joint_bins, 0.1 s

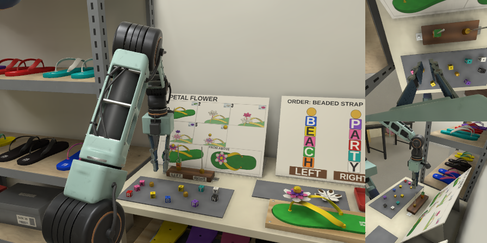R joints 1 30 26 91 -15 62 11, 528 165 65, 1 0 -100, 31 -95 0, 22. Torso joints 271. Base. Camera -305 -390 502, 84 47 -27, 48 -88 -3

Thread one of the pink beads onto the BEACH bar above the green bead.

124 125 131 136 127 124 128 40 128 128 128 128
